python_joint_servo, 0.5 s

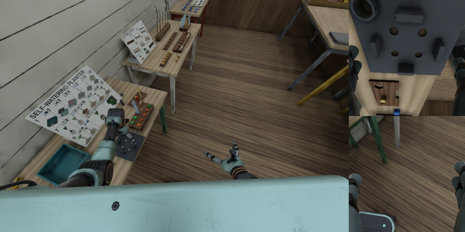R joints -57 12 137 0 -28 91, 305 -245 1040, 78 7 -63, 17 -98 10, 126, tips 0 -75 146, 12 74 147, -12 74 147. L joints 18 7 64 1 -94 67, 452 315 874, -22 9 -97, -34 -94 0, 126, tips 0 75 145, 12 -74 147, -12 -74 147. Torso joints 918. Base. Head -2 57. Camera 120 -3 1668, 54 -2 -84, -4 -100 0
right.servo_j([-1.002, 0.216, 2.394, -0.004, -0.492, 1.589])
right.gripper.move(0.126)
right.move_thumb(0.000, -0.075, 0.146)
right.move_index(0.012, 0.074, 0.147)
right.move_middle(-0.012, 0.074, 0.147)
left.servo_j([0.315, 0.117, 1.109, 0.014, -1.648, 1.170])
left.gripper.move(0.126)
left.move_thumb(0.000, 0.075, 0.145)
left.move_index(0.012, -0.074, 0.147)
left.move_middle(-0.012, -0.074, 0.147)
torso.move(0.918)
base.move(0.000, 0.000, 0.000)
head.move(-0.042, 1.002)

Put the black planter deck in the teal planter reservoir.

left.servo_j([0.331, 0.112, 0.952, 0.009, -1.509, 1.170])
